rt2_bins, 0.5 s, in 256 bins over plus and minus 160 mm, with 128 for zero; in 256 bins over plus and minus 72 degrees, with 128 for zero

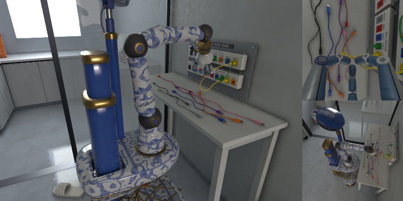R 420 76 183, 40 37 -84, 87 -45 21, 13, tips 0 -14 132, 13 7 133, -13 7 133. Base. Camera -255 -726 443, 37 84 -39, 91 -41 -1

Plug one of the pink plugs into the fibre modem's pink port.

0 99 165 66 125 126 190 232 128 128 128 128 128 128 128 128 128 128 128 128
